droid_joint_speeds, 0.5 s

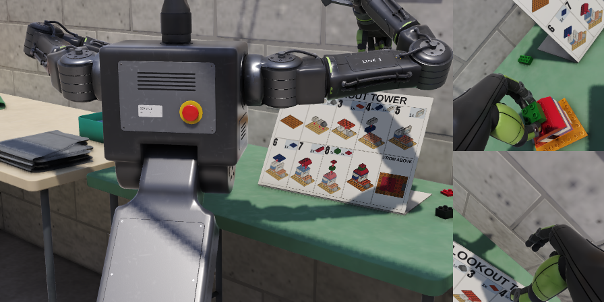R joints 103 75 -69 109 73 -98 50, 449 -408 334, 1 0 -100, 92 -39 1, 73, tips 15 3 125, 23 91 125, 6 91 125, -10 41 66, -22 39 59. L joints 103 42 -110 119 70 -43 39, 435 58 131, 0 -1 -100, -66 75 -1, 27, tips 15 -27 124, 24 -68 125, 6 -68 125, -10 -43 56, -22 -42 51. Torso joints 372. Base. Camera -1362 -353 564, 95 17 -25, 17 -98 -1

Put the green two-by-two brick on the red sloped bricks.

[0.00, 0.00, 0.00, 0.00, 0.00, 0.00, 0.00, 0.23, 0.000, 0.000, 0.000, 0.000, 0.000, 0.000, 0.000, 0.000, 0.000, 0.000, 0.000, 0.000, 0.000, 0.000, 0.000, -0.04, -0.01, -0.01, 0.00, -0.05, 0.02, 0.00, 0.88, 0.000, 0.000, 0.000, 0.000, 0.000, 0.000, 0.000, 0.000, 0.000, 0.000, 0.000, 0.000, 0.000, 0.000, 0.000, 0.000, 0.000, 0.000, 0.000]
